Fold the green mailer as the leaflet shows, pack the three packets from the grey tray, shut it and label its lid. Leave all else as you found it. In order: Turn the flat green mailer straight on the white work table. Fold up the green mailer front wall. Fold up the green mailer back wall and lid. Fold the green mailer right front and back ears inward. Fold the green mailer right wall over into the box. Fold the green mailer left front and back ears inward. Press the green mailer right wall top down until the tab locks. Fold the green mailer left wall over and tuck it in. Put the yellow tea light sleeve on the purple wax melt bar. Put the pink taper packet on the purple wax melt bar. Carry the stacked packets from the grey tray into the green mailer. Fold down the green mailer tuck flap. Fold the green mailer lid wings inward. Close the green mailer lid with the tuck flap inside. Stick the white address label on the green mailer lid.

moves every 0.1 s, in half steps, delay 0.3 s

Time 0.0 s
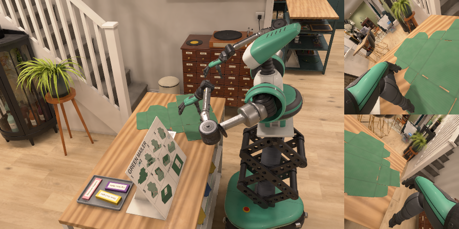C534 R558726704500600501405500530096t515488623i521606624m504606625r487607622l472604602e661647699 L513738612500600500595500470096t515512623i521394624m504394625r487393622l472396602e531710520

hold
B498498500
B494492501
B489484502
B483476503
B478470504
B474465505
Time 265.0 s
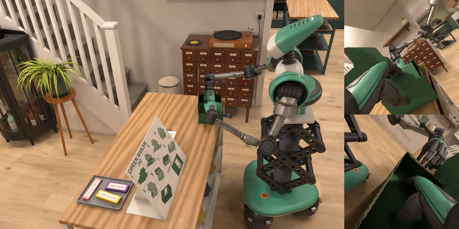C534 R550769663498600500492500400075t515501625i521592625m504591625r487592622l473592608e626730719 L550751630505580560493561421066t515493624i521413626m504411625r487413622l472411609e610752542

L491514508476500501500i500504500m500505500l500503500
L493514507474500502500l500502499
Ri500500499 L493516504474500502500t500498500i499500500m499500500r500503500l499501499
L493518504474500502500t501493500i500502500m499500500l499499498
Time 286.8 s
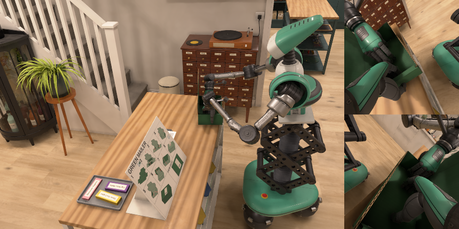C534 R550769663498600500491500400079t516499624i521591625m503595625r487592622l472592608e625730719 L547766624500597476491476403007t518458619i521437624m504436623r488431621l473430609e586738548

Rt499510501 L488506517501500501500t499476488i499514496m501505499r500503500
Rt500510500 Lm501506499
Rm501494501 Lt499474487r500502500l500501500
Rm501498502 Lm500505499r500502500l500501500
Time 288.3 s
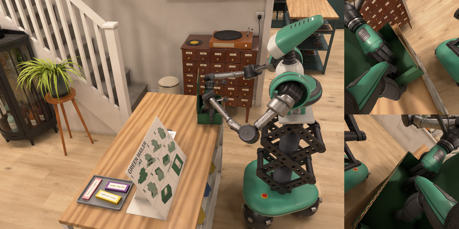C534 R550769664498600501490501400067t515507624i521593625m505584625r487592622l472592608e625730719 L545766627496598478490478403006t518461621i521441624m504440624r487440621l473436609e586738549

Rt500497500i501496501m499517502 L490504501522506529500t497494498i500501500m500502499
Rt500496500m499518502 L493502501522506529500t499492498i500503500m500504499
Rt500494500i501495501m499520502 L494502500522508529500t499493498
Rm499521501 L494502500522508529500i500502499
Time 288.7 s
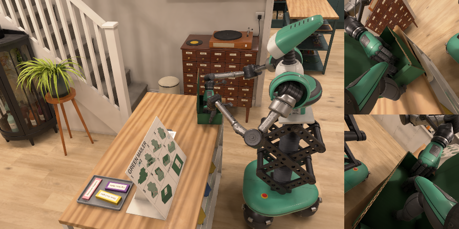C534 R550769664498600501490501400067t515507625i521593625m505584625r487592622l472592608e625730719 L544766627478597492490489401007t515462622i521441625m504439625r487440621l473436609e591740542

Rt500493500i501495500m499521501 L492502500522508529500t499494498i500501499
Rt499492499i500495500m499520500 L492502500519506529500t500494498
Rt499491499i500495500 L493504501513504526500
L494504503508502523500m500501500
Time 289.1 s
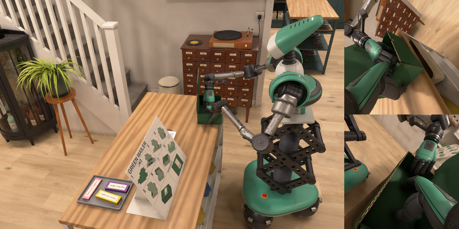C534 R550769664498600501491501400069t515507625i521592626m504589625r487592622l472592608e625730719 L544766627459591507486502401006t515462622i521441625m504441625r487440621l472436609e599741533

Rt500491500m499512501 L494510503504500519500
Rt500491499m499508501 L491516503501500513500
Rt500490499m499505501 L491524503501500510500m500502499
Rm500502502 L491530503501502510500t499495499
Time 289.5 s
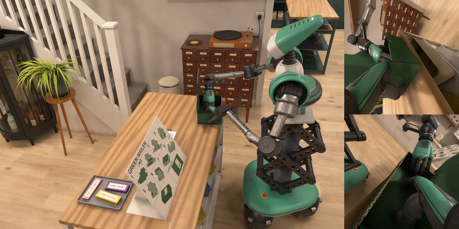C534 R550769663498600501491501400075t515505624i521590625m504599625r487592622l472592608e625730719 L543766627444582516482507402006t516462622i521441625m504440626r487440621l472436609e606742527

Ri501497501m500499502 L493534501501502510500t500497500i500505499m500502499
Rm500496502 L492540500500502511500t500496499
Rt501500500m500494502
Rt501501501m501492502
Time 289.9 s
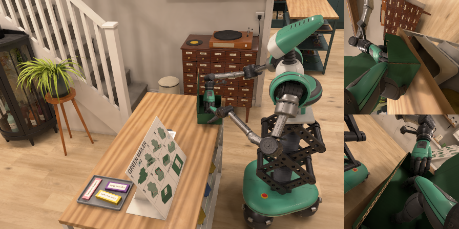C534 R550769663498600500491500400084t514497624i521591625m503603625r487592622l472592608e625730719 L542766627439578517482507402007t516463623i521442625m504442625r487440621l472436609e608742526

Rt501503501i501498501m501490502
Rt501504501m501488502
Rt501505501m501486501
Rt501507500i501499500m501484500
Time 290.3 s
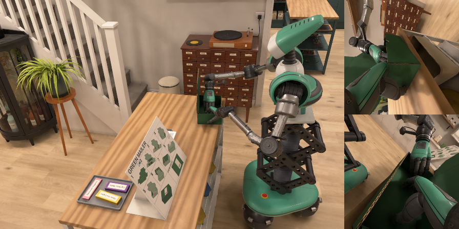C534 R550769663498600499491499400085t514496624i521590626m503602625r487592622l472592608e626730719 L542766627439577517483507402007t516464623i521444625m504442625r487440621l472436609e608742526

Rt501508501m501482500
Rt502509501i501500500m501483500
Rt502510501m501484500
Rt502511501m501485500 L492534497498502507500t501486496i499506498m500503499r500501500l500501500
Rt502512501i502500500m500487500 L494522497499502501500t503475489i499512495m500506497r500502499
